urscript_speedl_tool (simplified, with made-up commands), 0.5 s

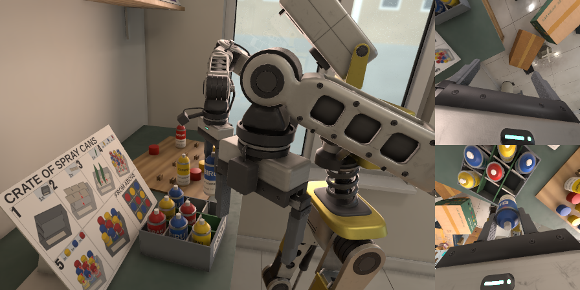R 8 350 710, 0 100 0, -49 0 87, 46. L 64 258 327, 0 100 0, 68 0 -73, 110. Base. Camera 566, 2 38 92, 100 -6 0

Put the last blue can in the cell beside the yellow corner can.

right: speedl(in_tool([0.070, -0.109, -0.016, 0.00, 0.00, 0.00]), a=5)
right: rq_move(177)
left: speedl(in_tool([0.000, 0.000, 0.000, 0.00, 0.00, 0.00]), a=5)
left: rq_move(0)
set_base([0.000, 0.000, 0.000])
